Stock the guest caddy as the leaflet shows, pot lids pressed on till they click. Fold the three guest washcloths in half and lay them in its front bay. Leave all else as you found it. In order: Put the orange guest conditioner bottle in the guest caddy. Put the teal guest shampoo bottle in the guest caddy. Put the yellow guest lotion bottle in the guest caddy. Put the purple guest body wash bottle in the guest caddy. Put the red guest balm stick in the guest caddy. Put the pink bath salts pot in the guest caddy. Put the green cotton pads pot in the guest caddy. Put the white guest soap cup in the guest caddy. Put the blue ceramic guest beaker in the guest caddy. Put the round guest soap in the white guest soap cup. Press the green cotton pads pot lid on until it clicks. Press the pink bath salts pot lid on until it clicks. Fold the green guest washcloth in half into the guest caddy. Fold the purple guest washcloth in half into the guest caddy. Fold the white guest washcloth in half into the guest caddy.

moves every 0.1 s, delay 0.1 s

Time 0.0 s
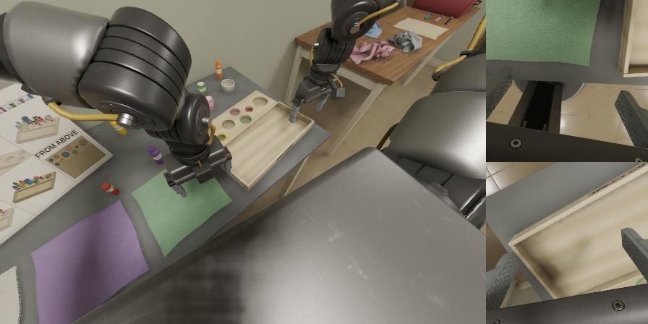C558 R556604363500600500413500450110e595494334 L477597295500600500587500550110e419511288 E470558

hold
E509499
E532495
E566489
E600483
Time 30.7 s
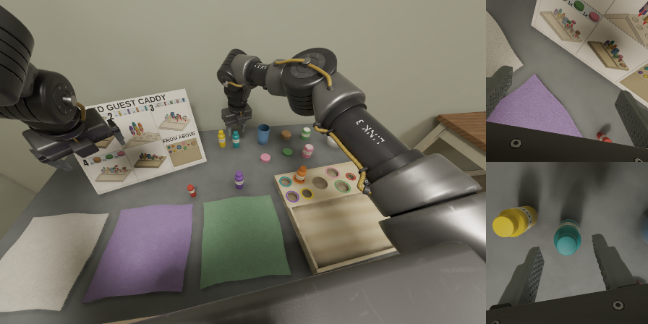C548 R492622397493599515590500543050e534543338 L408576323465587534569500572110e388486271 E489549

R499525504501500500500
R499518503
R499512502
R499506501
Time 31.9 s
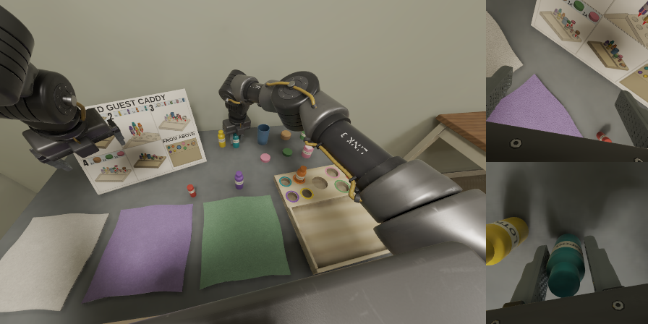C548 R492632398492598516590500543036e532549337 L408576323465587534569500572110e388486271 E489549

hold
R501500500500500500493
hold
R500500500500500500493
hold
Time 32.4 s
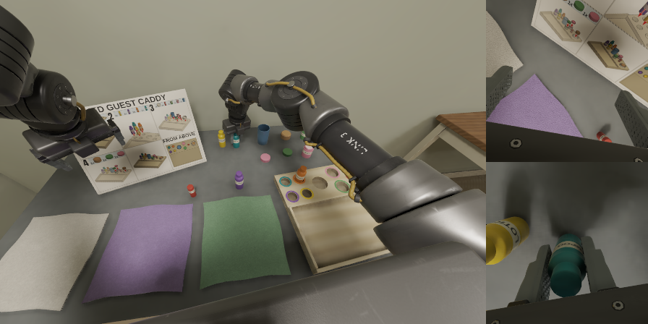C548 R492632399492598516590500543031e532549337 L408576323465587534569500572110e388486271 E489549

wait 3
R500495499
R501488499
R502479498
R503473496
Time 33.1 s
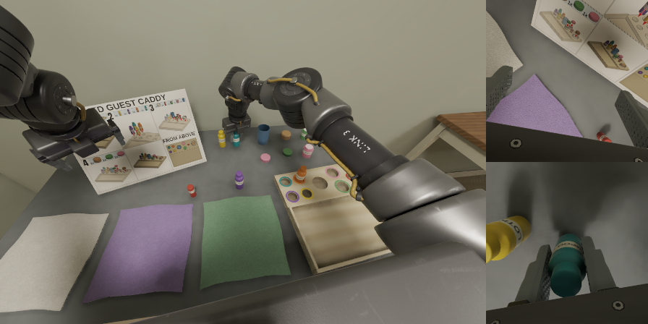C549 R492628398492598516590500543031e533546338 L408576323465587534569500572110e388486271 E489549

R507470491500499500500
R512473486500498499500
R519483478500496500500
R525492470499494500500
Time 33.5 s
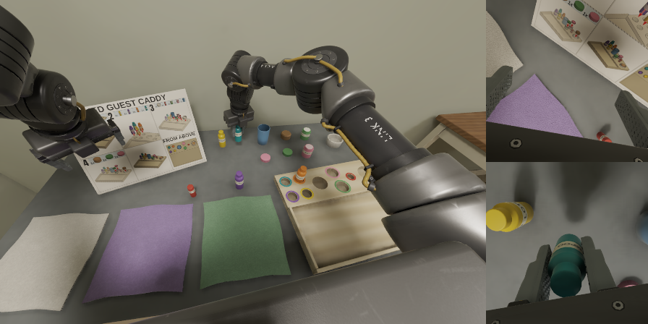C548 R497618393492598517589499546031e546537340 L408576323465587534569500572110e388486271 E489549

R529497466499493500500
R529498466499492500500e549490501
R529499465499492500500e547490498
R529500464499493500500
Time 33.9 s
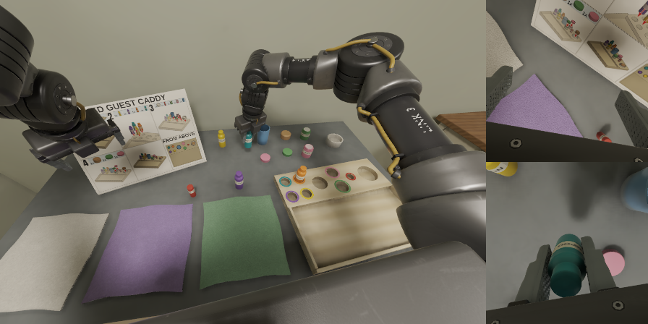C549 R508617379490598516583499555031e567532340 L408576323465587534569500572110e388486271 E489549

R529500464499493500500
R529500465499493500500
R529500466499493500500
R529500465499493500500
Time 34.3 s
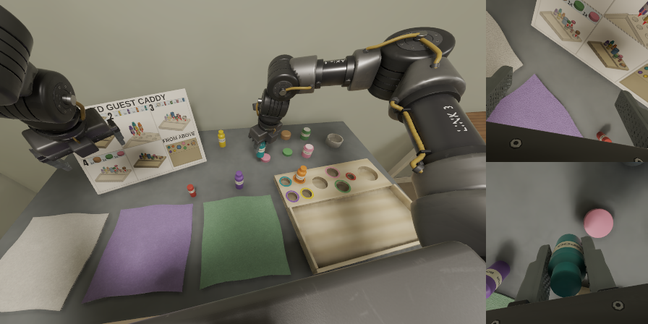C549 R520616365489598515578500563031e583531338 L408576323465587534569500572110e388486271 E489549

R529500464499492499500
R529500465500492499500
R529500465499493500500
R528501466499493500500e531499487
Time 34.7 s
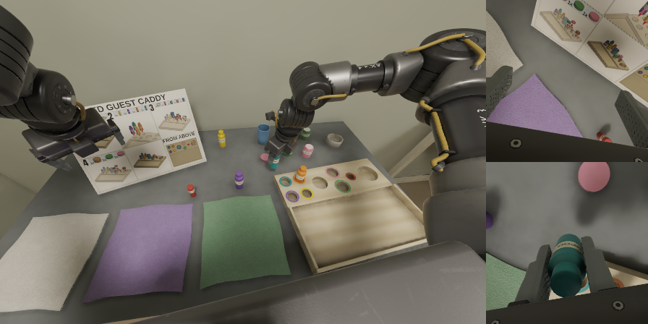C548 R530616352488598514571499570031e594530335 L408576323465587534569500572110e388486271 E489549

R523506472499495500500e523502490
R517511480499497499500e516505494
R510514489e509508498
R505513494500499500500
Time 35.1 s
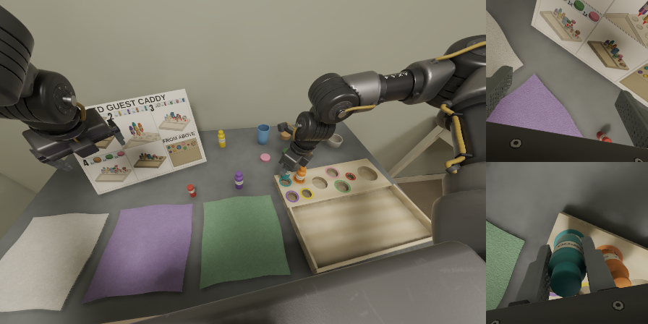C548 R539619342487598512567499574031e605531331 L408576323465587534569500572110e388486272 E489549

R502508497
R501502499500500500500
hold
hold
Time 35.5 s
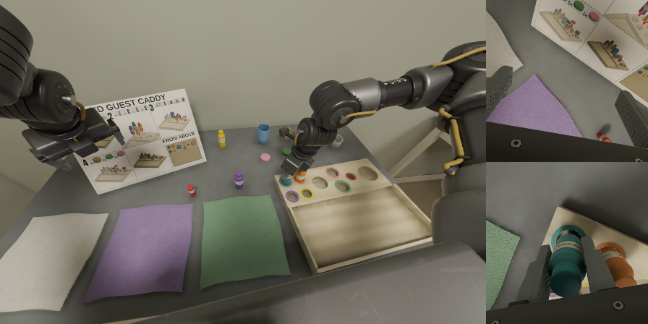C548 R540622341487598512566499575031e606534330 L408576323465587534569500572110e388486271 E489549

hold
R500501500
R500503500
R499505500
R499506501
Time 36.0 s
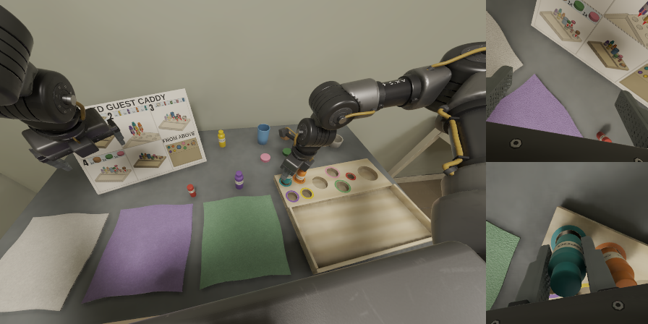C548 R540623341487598512567499575031e606534331 L408576323465587534569500572110e388486271 E489549

R500506501
R500506500
R500506499
R500506499
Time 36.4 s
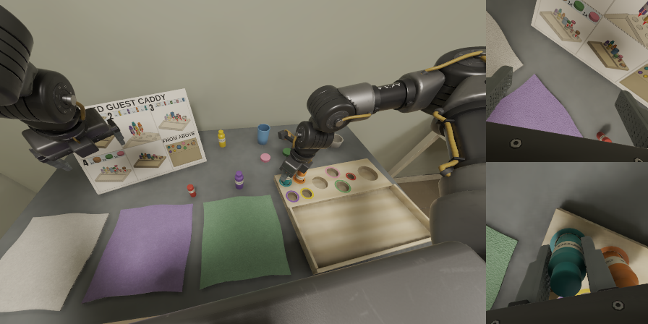C548 R540626341487598512567499575031e605536331 L408576323465587534569500572110e388486271 E489549

R500505500
R500505500
R500506500
R500506500
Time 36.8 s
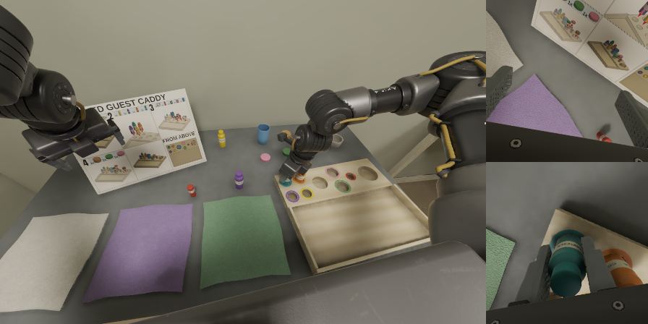C548 R540628341487598512566499575031e605538332 L408576323465587534569500572110e388486271 E489549

R500506500
R500506500
R500500500
hold
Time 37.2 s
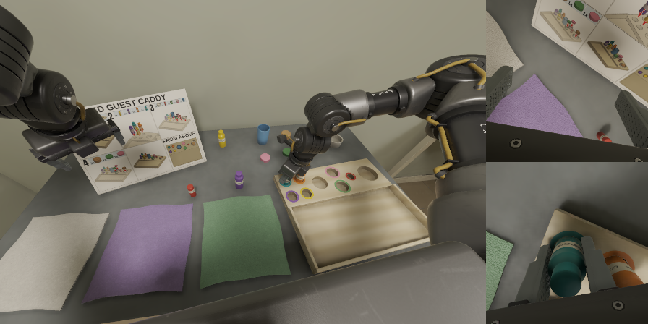C548 R540629341487598512566499575031e605539332 L408576323465587534569500572110e388486272 E489549

hold
hold
hold
hold
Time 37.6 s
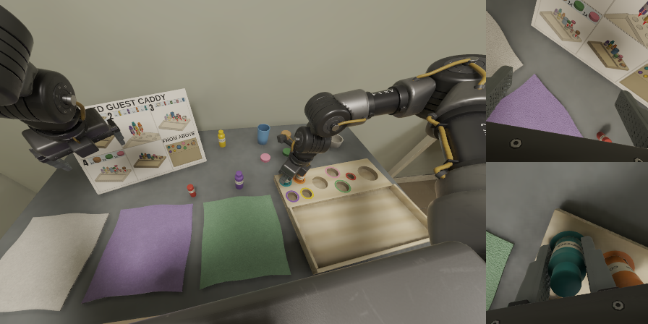C548 R540629341487598512566500575031e605539332 L408576323465587534569500572110e388486271 E489549

R500500500500500500512
hold
hold
hold
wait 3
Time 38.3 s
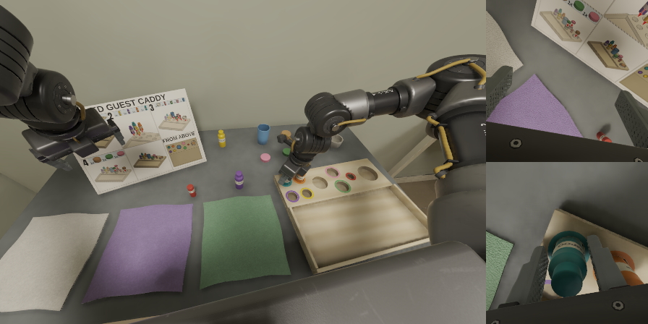C548 R540629341487598512567499575043e605539332 L408576323465587534569500572110e388486271 E489549

hold
R500494499
R500487499
R499478500
R498471502
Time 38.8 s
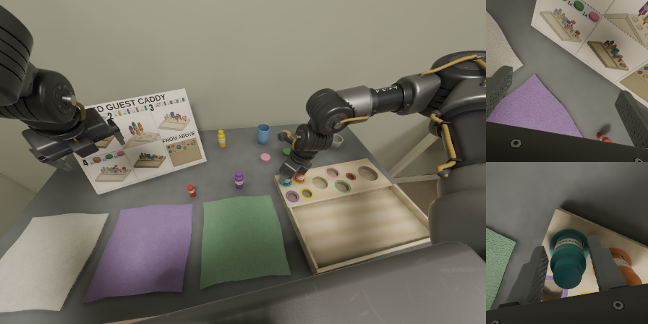C549 R540624341487598512567499575043e606536331 L408576323465587534569500572110e388486271 E489549

R492464507
R486463511
R478470518500502500500
R472480523501504500503e473485508
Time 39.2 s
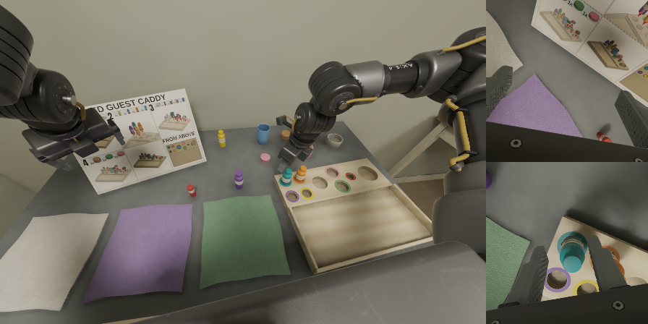C548 R534610346487598513567499574043e601527331 L408576323465587534569500572110e388486271 E489549

R468492528501505501500e466493511
R465499530501506501500e464498512
R464503531502507501500e463502512
R463503531502507502500e462503511
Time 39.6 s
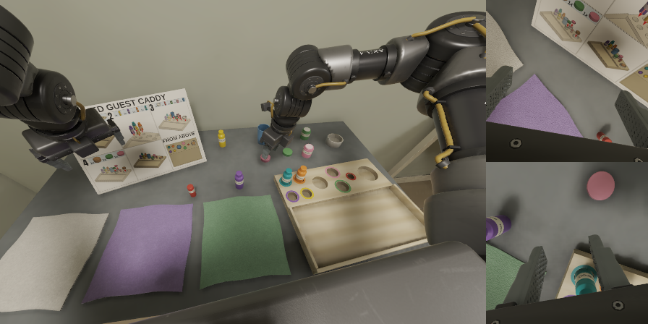C549 R520608357487598515573499568046e587525335 L408576323465587534569500572110e388486271 E489549

R464502531502507502500
R464502532502507501503
R463503532502507501500
R463503531502507501500
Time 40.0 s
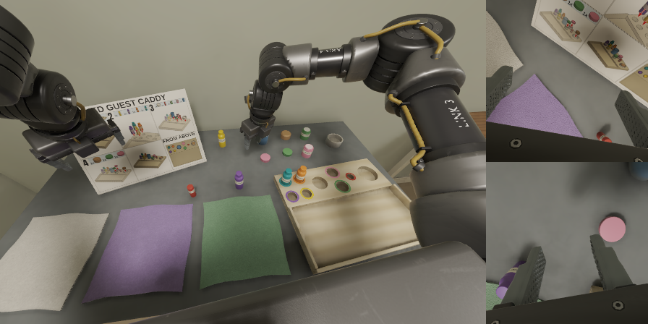C548 R505609370487598518580499561049e570527339 L408576323465587534569500572110e388486271 E489549

R464503532503507502500
R464502531503507502500
R464503531502507501500
R464503531502507501503
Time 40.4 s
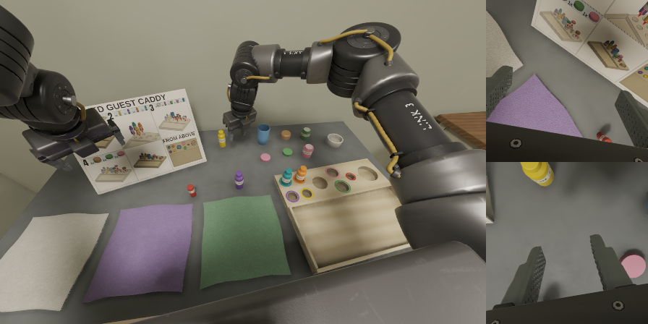C548 R490610383487597521585500552049e551530339 L408576323465587534569500572110e388486271 E489549

R467503528502506501500
R472502524502505501500
R481501518502504501500
R488501512
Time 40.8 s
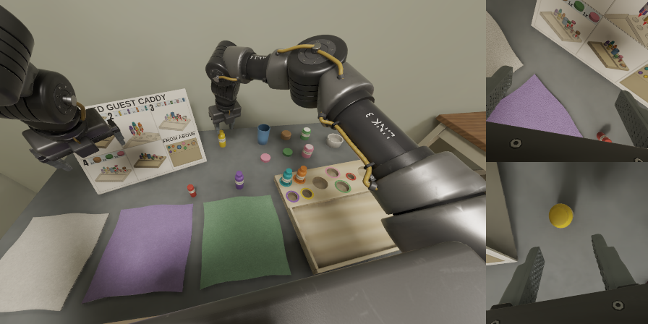C549 R479611393488596524589500546052e533535336 L408576323465587534569500572110e389486271 E489549

R494501507
R497500503501501500500
R500500501
hold
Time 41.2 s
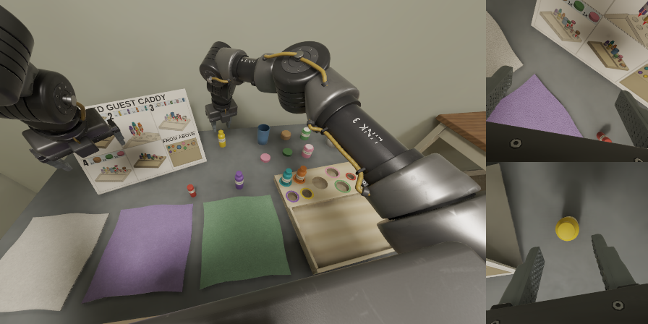C548 R477611395488596525590500545052e530536335 L408576323465587534569500572110e388486271 E489549

hold
R500504501
R499509502
R498516504
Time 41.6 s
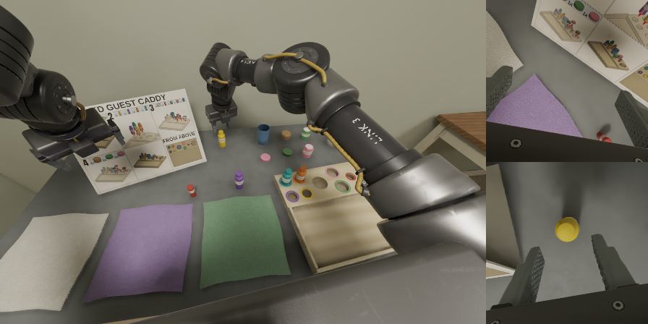C548 R477613395488596525590500544052e529537335 L408576323465587534569500572110e388486271 E489549

R497521505499500500497
R497527506
R497530508
R497529508500500500500
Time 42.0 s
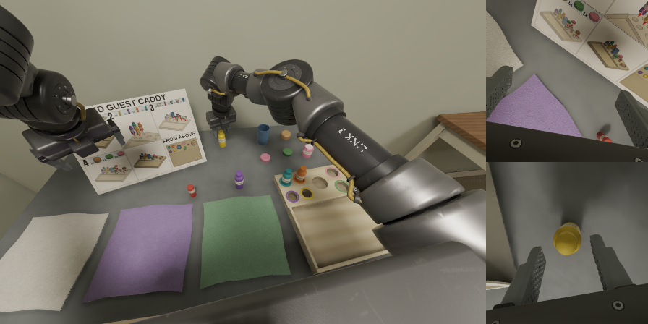C548 R476624398488596524590500544049e523546334 L408576323465587534569500572110e388486271 E489549

R497525507
R498518505500500499500
R498512503
R499505502500500500500
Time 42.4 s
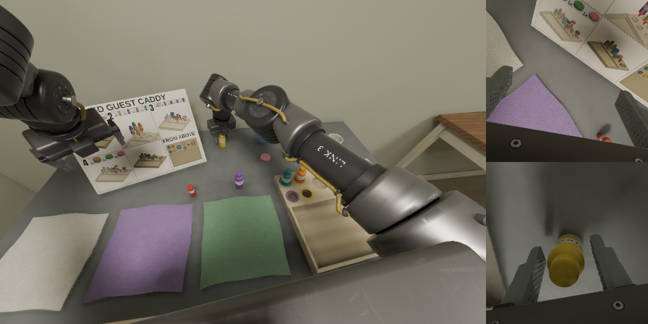C549 R475632400489597523589500545049e515555329 L408576323465587534569500572110e388486271 E489549

R500502501
hold
hold
R500500500500500500493
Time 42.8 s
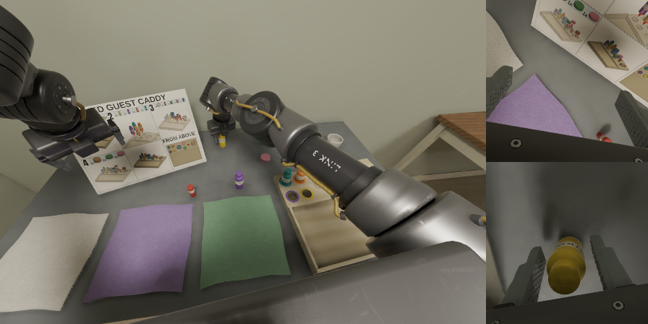C548 R475632400488597523590500545049e514556329 L408576323465587534569500572110e388486271 E489549

hold
hold
R500500499500500500493
hold
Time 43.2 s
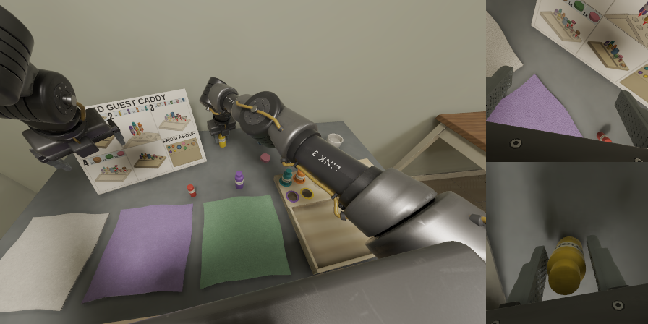C548 R475632400488597523590500545035e514556329 L408576323465587534569500572110e388486271 E489549

R500499500500500500493
hold
R500500500500500500493
hold
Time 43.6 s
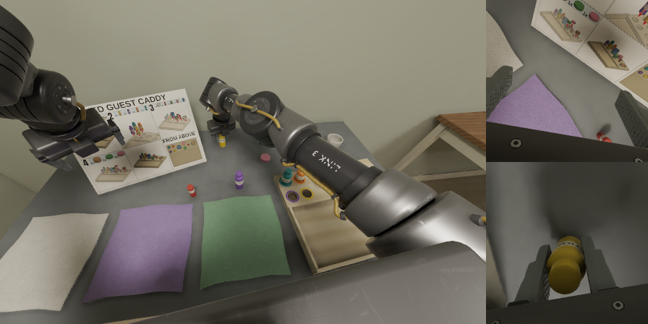C548 R475632400488597523590500545031e514556329 L408576323465587534569500572110e388486271 E489549

R500500500500500500493
R500499500
hold
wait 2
R501494500
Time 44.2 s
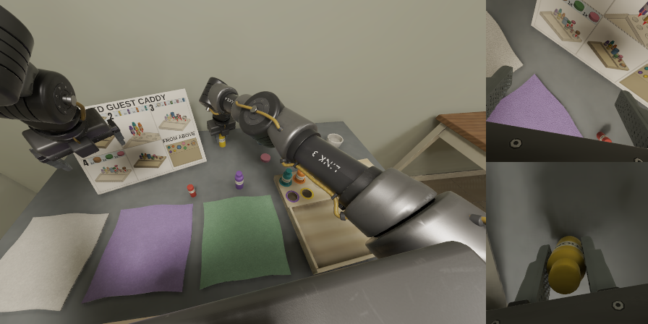C548 R475632400488597523590500545031e514556329 L408576323465587534569500572110e388486271 E489549

R501488499
R502478498
R503472497
R507466495
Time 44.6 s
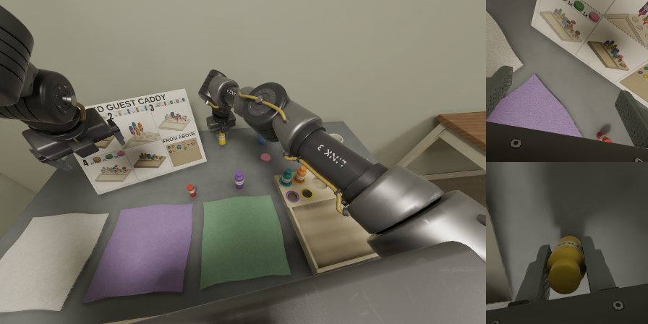C549 R476624400488597523590500544031e518549331 L408576323465587534569500572110e388486271 E489549

R511467490500498500500
R519473483500495500500
R527482477499493500500
R532489472499492500500
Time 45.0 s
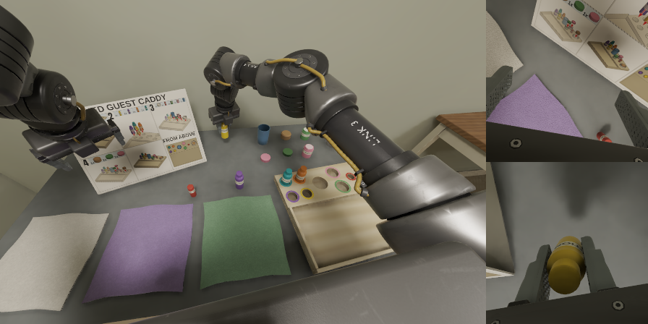C548 R481614395488596523588499548031e531539336 L408576323465587534569500572110e388486271 E489549

R534491470499491500500
R535492469499491500500e558486505
R535493469499491500500
R535494469499491500500
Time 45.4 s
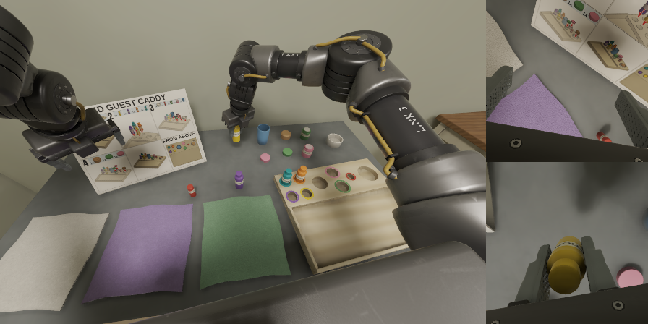C548 R496610381484596522580499560031e561531340 L408576323465587534569500572110e388486271 E489549

R534494470499491500500
R535494470499491499500
R535494469499491499500
R535493468498491500500
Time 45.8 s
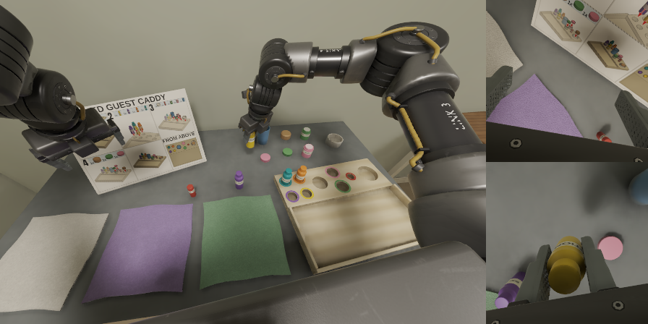C549 R510606369482596520572499570031e580528338 L408576323465587534569500572110e388486271 E489549

R535494469498491500500
R535495470499491500500
R534497469499491499500e539495485
R534499468499491499500
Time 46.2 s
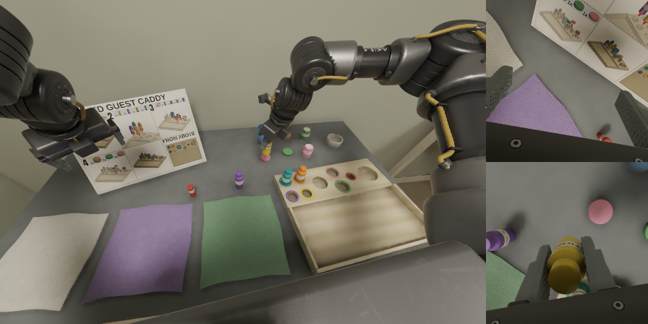C549 R524604357479596518562499578031e597527333 L408576323465587534569500572110e388486271 E489549

R534500468499492499500
R535502468498492500500
R535502469498492500500
R536503469499492500500
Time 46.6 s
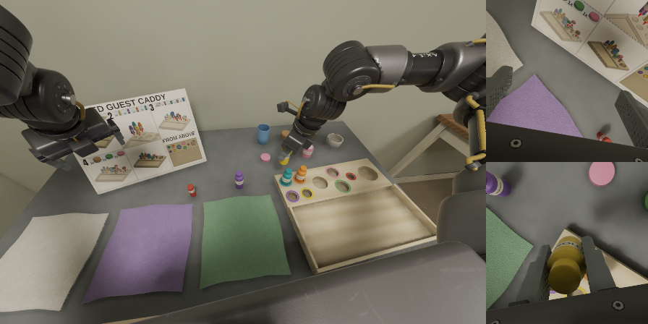C548 R538604344477596514552500585031e613528325 L408576323465587534569500572110e388486271 E489549

R535503469499492499500
R533504469499491499500
R529507472499492500500e530508475
R523518479499495500500e522513482
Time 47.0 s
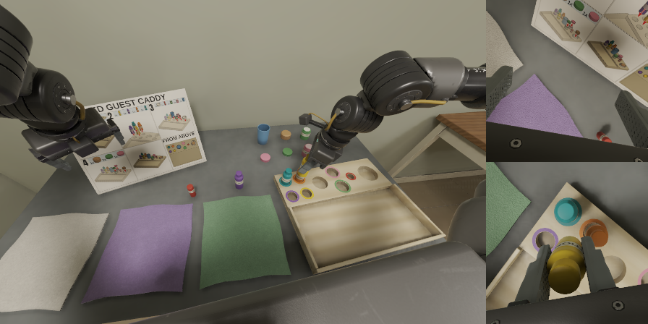C548 R550605333477596512543499590031e624531317 L408576323465587534569500572110e388486271 E489549

R516528486499497500500e514518490
R509533492
R504532496
R502524498
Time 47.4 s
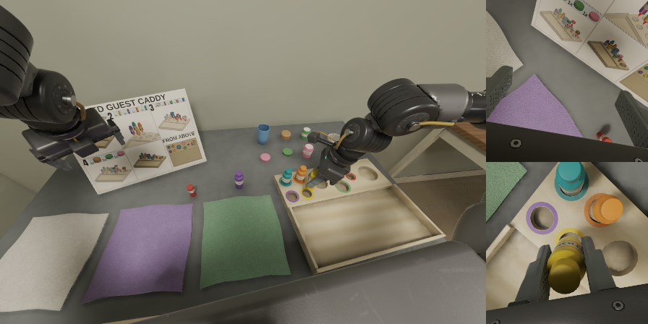C549 R556618328476597510540500592031e632539312 L408576323465587534569500572110e388486271 E489549

R502517498
R501508499
hold
hold
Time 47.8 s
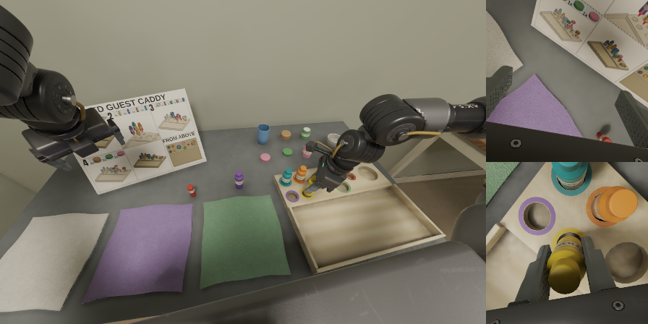C548 R557622328476597510540500592031e632542312 L408576323465587534569500572110e388486271 E489549

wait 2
R500501499
R500503500
R500505500
R500505500
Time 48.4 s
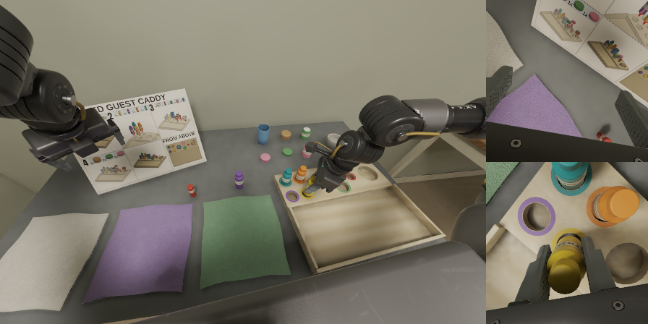C548 R557623328476597510540500592031e632543313 L408576323465587534569500572110e388486271 E489549

R500505499
R500505500
R500506500
R500506500
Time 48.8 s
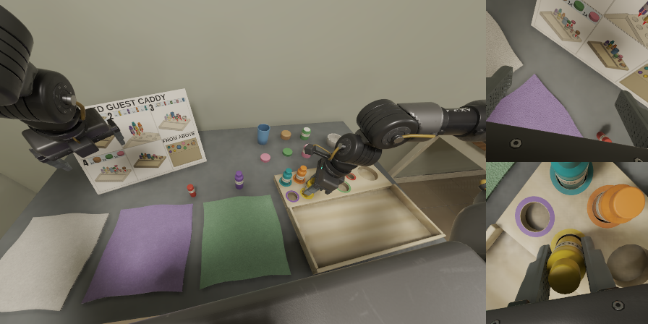C548 R557626328476597510540500592031e632545313 L408576323465587534569500572110e388486271 E489549

R500505500
R500505500
R500505500
R500505500
